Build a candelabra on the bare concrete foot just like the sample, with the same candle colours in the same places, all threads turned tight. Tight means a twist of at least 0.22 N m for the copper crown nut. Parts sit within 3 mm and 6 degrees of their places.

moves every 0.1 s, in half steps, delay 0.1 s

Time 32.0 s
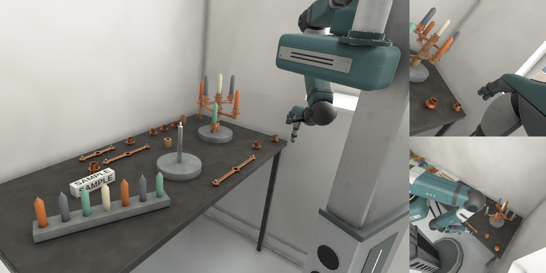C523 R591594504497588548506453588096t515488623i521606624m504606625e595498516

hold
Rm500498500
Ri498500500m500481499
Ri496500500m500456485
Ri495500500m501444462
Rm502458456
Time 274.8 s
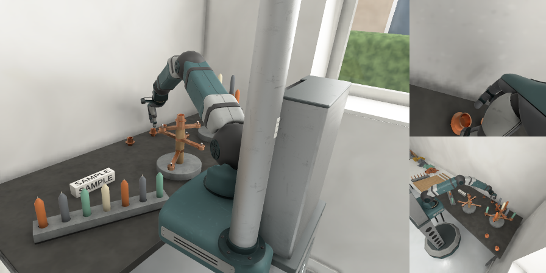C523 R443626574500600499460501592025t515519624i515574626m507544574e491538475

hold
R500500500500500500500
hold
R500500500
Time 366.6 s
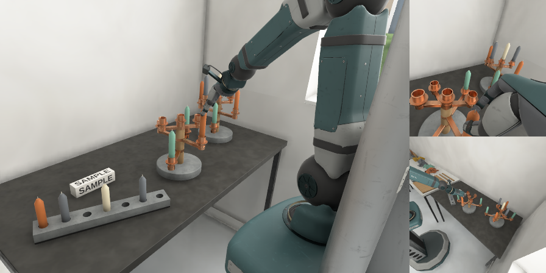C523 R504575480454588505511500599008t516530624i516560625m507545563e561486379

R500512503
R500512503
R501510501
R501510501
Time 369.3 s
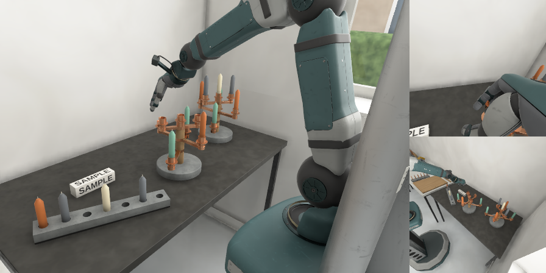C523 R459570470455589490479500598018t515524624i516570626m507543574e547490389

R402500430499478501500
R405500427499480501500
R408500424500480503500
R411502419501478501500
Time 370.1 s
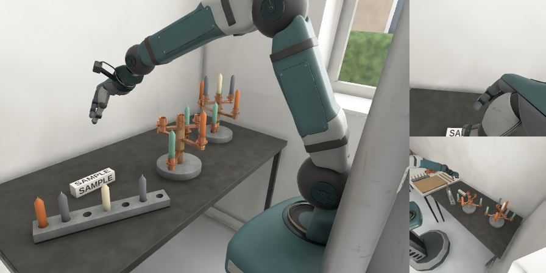C523 R422573440459589477451500587018t515524624i516570626m507543574e532495388

R456568416500484500500
R459572419499484501500
R460572417500484503500
R460570417500484500500
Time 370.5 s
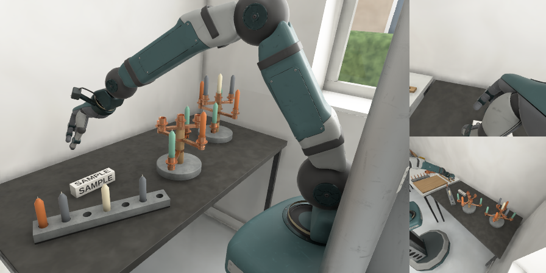C523 R413584424462589473442500581018t515524624i516570626m507543574e523499387

R464566424500486500500
R468558432499488501500
R473548443499490501500
R478538455500492500500
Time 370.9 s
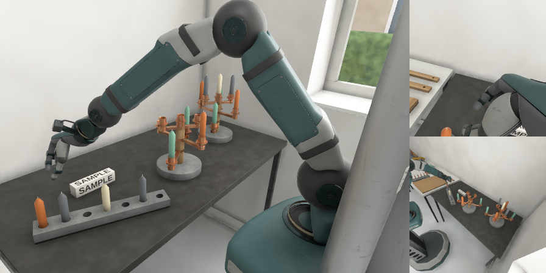C523 R405600407466588468433500574018t515524624i516570626m507543574e514505384

R487522474
hold
hold
hold
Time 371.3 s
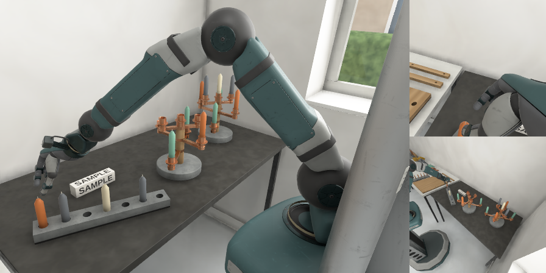C523 R402606401467588467430500571018t515524624i516570626m507543574e510508383

R495518491500498500500
R491536487
R492546488500498500500
R497542497
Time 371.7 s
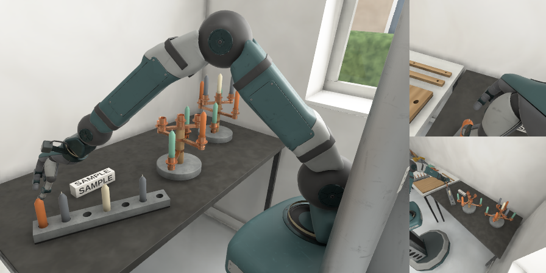C523 R401609399467588467429500571018t515524624i516570626m507543574e508509383

R500536500
R501528501
R500516500
hold
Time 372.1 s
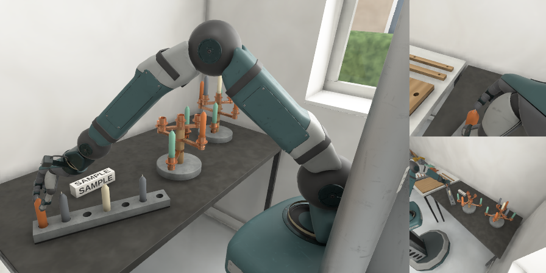C523 R400617399467588467429500570018t515524624i516570626m507543574e505513384

hold
Rt500505500i499495500
hold
Rt500505500i500494500
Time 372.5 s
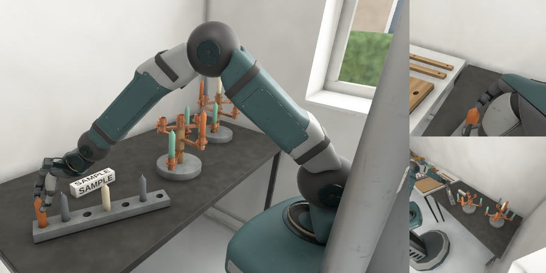C523 R400617399467588467429500570015t515526624i515568626m507543574e504514384

Rt500505500i500494500
Rt500504500i501494500
Rt500504500i501494500
Rt500503499i500496499
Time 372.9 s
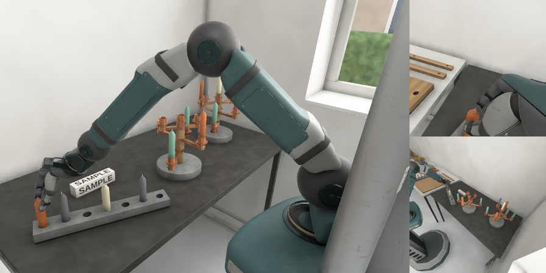C523 R400617399467588467429500570008t515530625i515563626m507543574e504514384

Rt501507498i501492497m500500498
Rt501512496i502488495m500500497
Rm500500497
Rt501513496i502488496m500500497
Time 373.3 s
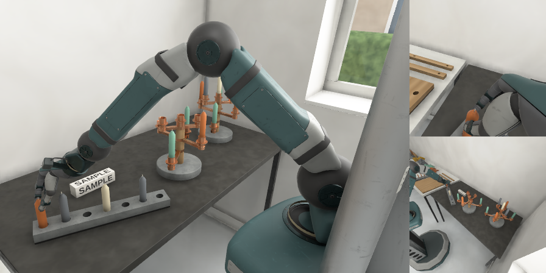C523 R400617399467588467429500570007t515530624i516561625m507544572e504514384

Rm500500497
Rm500500497
hold
Rm500500497
R501494501
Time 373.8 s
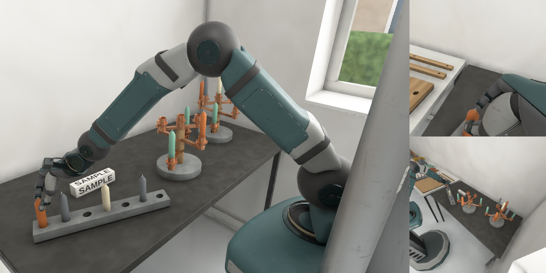C523 R400617399467588467429500570007t515531624i516561625m507544568e504514384

R501464501
R501432507m500500497
R504414531500506500500
R505412557500510500500
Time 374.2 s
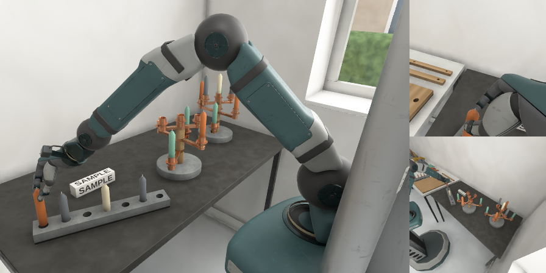C523 R401608400467588467429500571007t515531624i516561625m507544565e507510383

R505414571500512500500t502512497m500501498
R506416575500512500500
R506416578500512500500
R506416578500512500500
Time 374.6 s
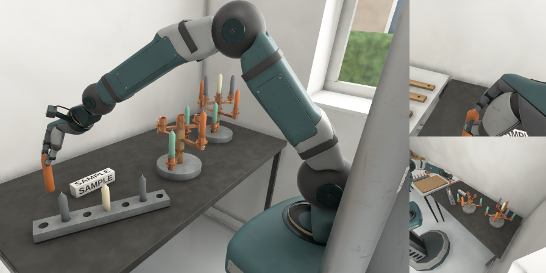C523 R402590415464588470436500577007t515531624i516561625m507545562e515504386

R506416578500512500500
R508418581500512500500
R511424584500514500500
R515432589500514500500
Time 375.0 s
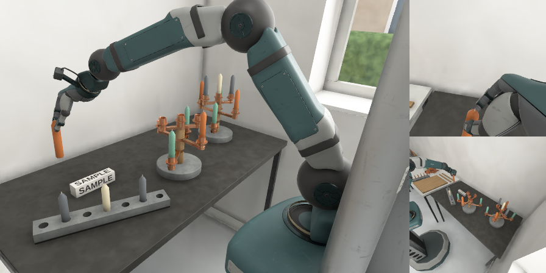C523 R403575429462588473442500582007t515531624i516561625m507545562e519502389

R525450596500516500500
R534470601500516500500
R543486604500518500500
R548496605500518500500
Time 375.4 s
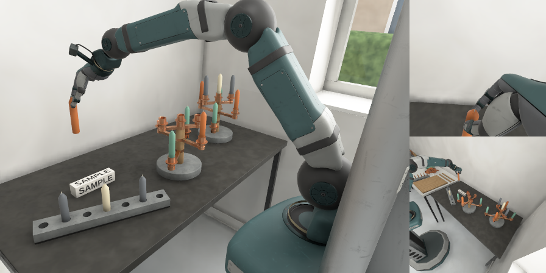C523 R408564451459588478453500588007t515531624i516561625m507545562e521502394

R554500602500518500500
R557502602501518501500
R561500601501518501500
R566500597500518500500
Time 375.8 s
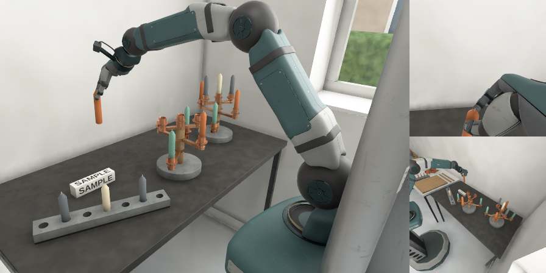C523 R419563472456588484465500594007t515531624i516561625m507545562e524503401

R572504592500518500500
R578510586501518499500
R585514580501518499500
R588516574500518500500
